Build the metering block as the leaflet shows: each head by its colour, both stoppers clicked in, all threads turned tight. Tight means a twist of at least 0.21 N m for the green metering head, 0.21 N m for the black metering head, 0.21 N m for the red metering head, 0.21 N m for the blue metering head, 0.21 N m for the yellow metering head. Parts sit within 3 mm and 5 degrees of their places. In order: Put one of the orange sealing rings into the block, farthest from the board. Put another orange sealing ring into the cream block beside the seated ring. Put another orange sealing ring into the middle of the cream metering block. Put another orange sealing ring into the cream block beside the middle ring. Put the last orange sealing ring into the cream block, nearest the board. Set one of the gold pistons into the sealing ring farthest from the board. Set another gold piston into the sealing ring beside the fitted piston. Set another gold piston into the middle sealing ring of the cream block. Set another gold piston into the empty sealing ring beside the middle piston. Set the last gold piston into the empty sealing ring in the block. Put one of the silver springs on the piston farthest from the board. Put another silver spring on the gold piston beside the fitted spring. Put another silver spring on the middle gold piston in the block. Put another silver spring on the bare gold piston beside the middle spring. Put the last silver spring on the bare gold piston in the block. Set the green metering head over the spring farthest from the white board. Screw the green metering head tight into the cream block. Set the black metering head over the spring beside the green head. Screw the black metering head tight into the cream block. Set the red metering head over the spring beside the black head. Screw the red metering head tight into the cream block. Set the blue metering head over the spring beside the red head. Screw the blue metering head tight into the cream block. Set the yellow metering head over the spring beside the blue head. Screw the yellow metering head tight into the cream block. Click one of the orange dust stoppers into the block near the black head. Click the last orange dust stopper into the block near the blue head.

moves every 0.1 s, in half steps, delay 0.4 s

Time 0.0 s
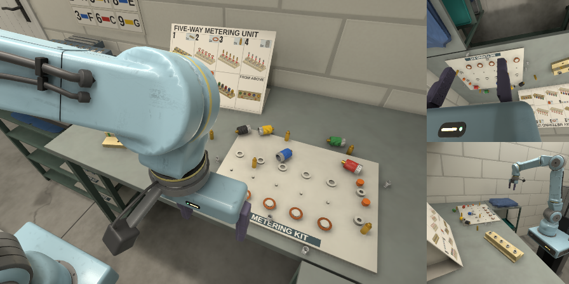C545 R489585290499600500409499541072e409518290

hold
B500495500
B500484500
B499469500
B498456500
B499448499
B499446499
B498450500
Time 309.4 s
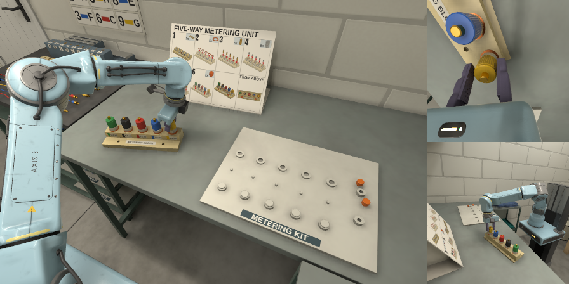C545 R457636406481598505520498598037e410564350

R487500487500386498500
R489500485500386500500e528460473
R494500482500388500500e530464475
R496500482500386498500e534464475
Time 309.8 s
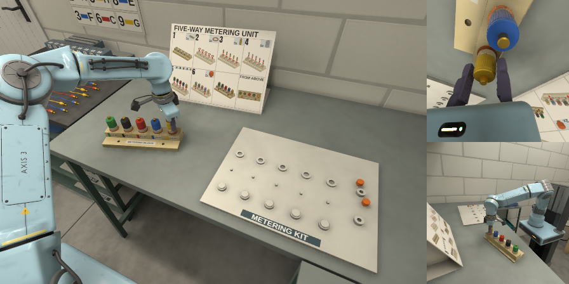C545 R454637405500600500442500581037e405560346

R500500482500384498500e540466474
R505500484500388500500e542472476
R509500483500388500500e544476478
R511500485500386500500e544480480
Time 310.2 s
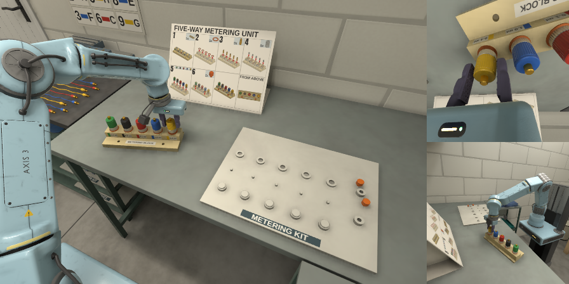C545 R453637401500600500400500508037e411551340

R515500489500386498500
R518500494500386498500
R518498496500386500500
R518500500500388500500
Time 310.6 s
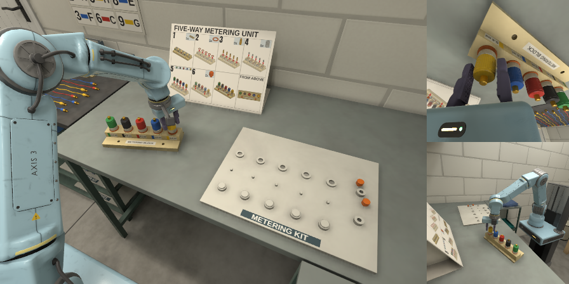C545 R454637398500600500430500428037e421545335

R516500505500392500500e540500494
R512500505500418500500
R506500503500446500500
R506500503500458500500
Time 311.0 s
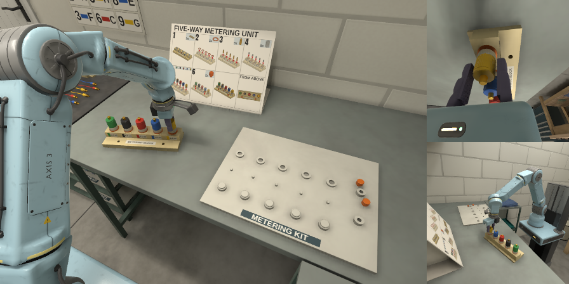C545 R457637396500600500510500400037e432542332

R504500504500460500500
R504502504500462500500
R504500504500468500500e536504495
R500500504e534502493
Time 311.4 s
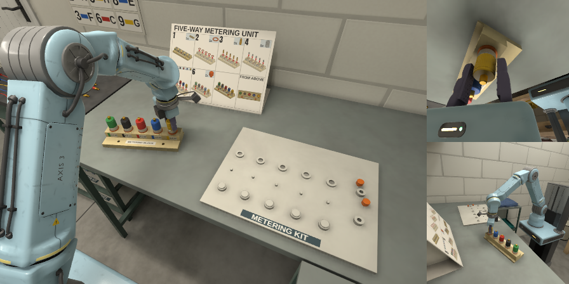C545 R460637397500600500562500421037e439542331

Re518502496
R496500502500494500500
R500500502500490500500e512502499
R498500502500494500500e510502499
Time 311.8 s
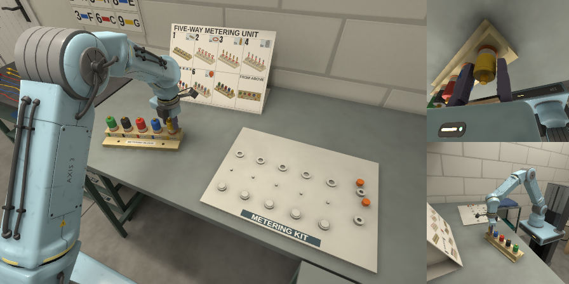C545 R461637398500600500580500440037e444543330

Re504500500
hold
hold
R500500500500500500483
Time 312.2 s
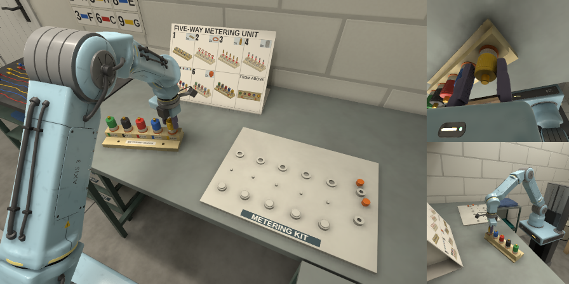C545 R460637399500600500583500444037e447543329

hold
hold
hold
hold
hold
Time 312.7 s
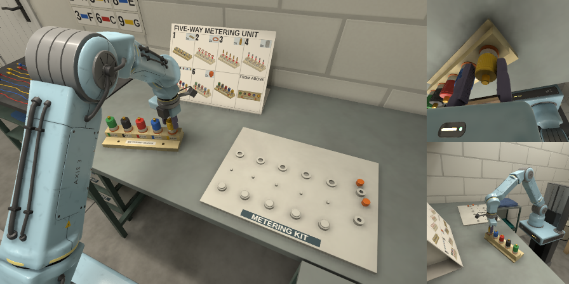C545 R460637399500600500583500444037e448543329

R502500498500508500500
R498500498500530500500e506500497
R494500497500558500500
R490502495500586500500
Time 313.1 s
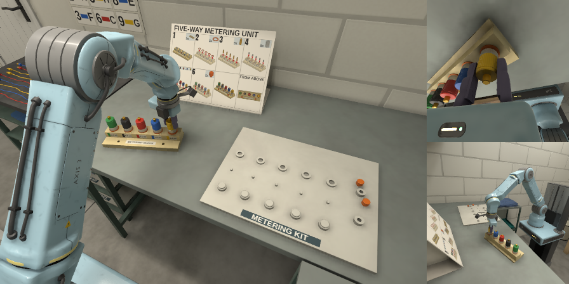C545 R460637399500600500583500444029e447543330

R488502495500604500500
R486502497500612502500
R486502501502610502500
R486502505502612502500
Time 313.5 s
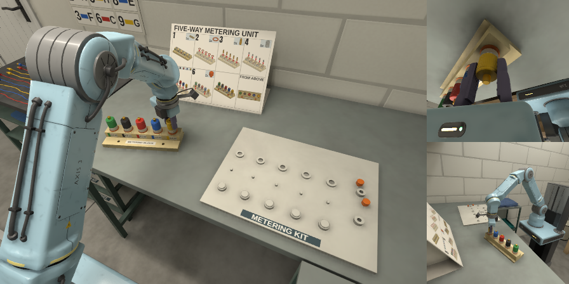C545 R459637398500600500567500426028e447543329

R487502507502614502500
R489502511502612500500e453508514
R491502513502612500500e451510516
R493502515502612500500e457512518
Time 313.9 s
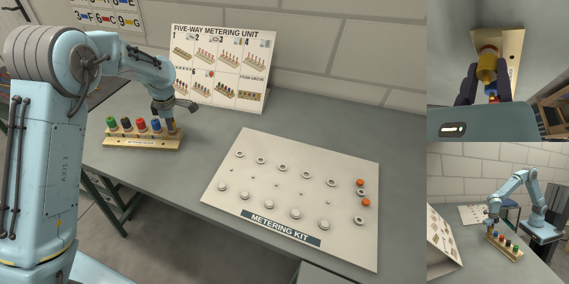C545 R457637397500600499493499400028e439542330

R495502514502610500500e460516520
R499502516502612500500e462520520
R501502516500612502500e462522522
R505502516500612502500
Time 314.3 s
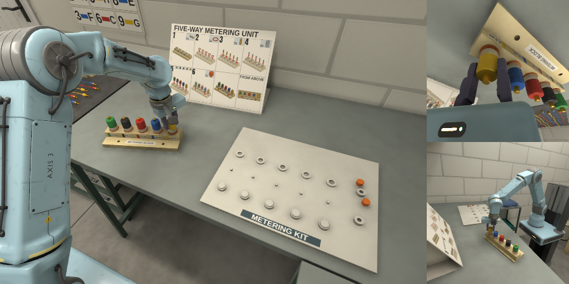C545 R454637399500600499419500441028e430543333

R507502513500612500500
R511502511500612500500
R513502509500610500500
R513502507502610500500e468530521
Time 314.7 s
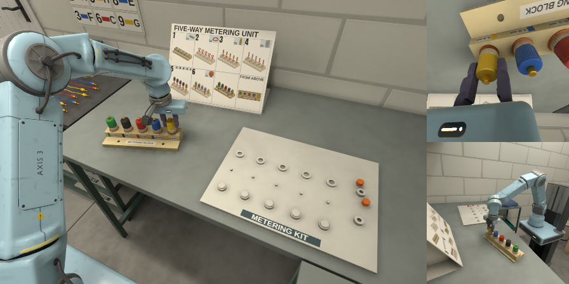C545 R453637402500600500402500522028e421547337

R514502503502612500500e466534521
R514502501500612502500e468536521
R514502497500612502500
R514502495500612500500
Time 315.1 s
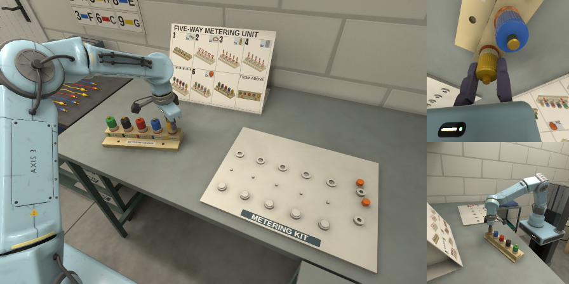C545 R455637404500600499452501588028e414552342

R511502491500612500500
R509502489500612500500
R507502487500612500500e463544517
R503502486500612500500
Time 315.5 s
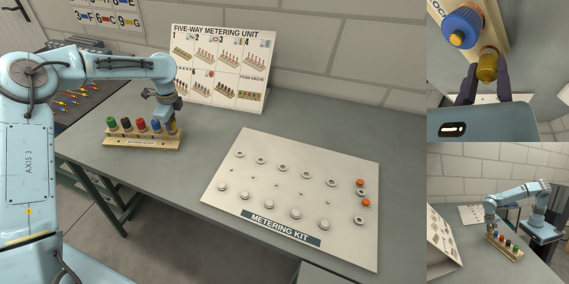C545 R458637405500600499535501594028e407560346

R501502486500610500500
R497502486500610500500
R495502488500598500500
R495502494500554500500
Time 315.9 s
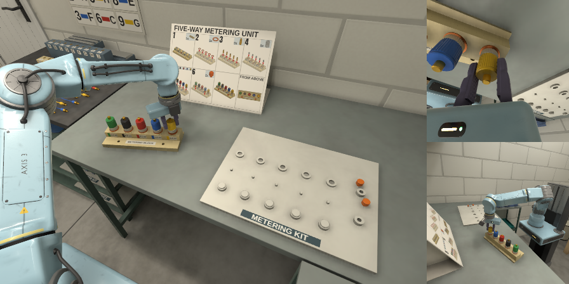C545 R460637402500600500594500535028e401568350

R498502498498516500500
hold
hold
R500500500500500500510
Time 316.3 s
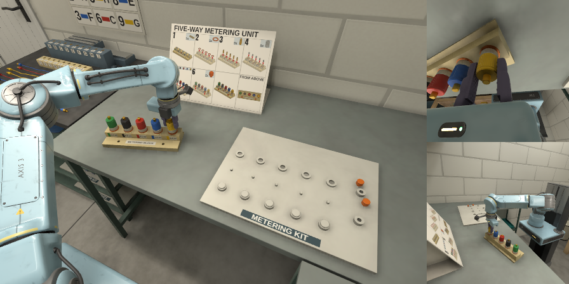C545 R460637400500600500590500456028e394577353

R500500500500500500508
R504500498
R506500497500496500500
R508500501500476500500
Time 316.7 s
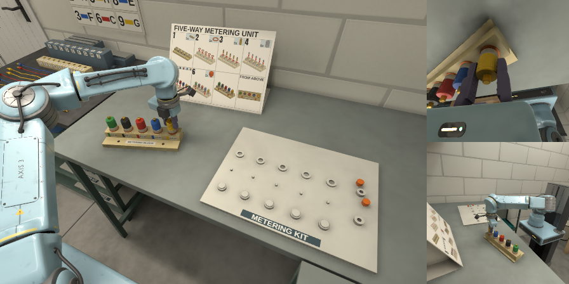C545 R460637399500600500586500449028e394578353

R507500507500450500500e516482497
R503498512500420500500e521470492
R501498516500396500500e529458487
R500498518500386500500e533456487
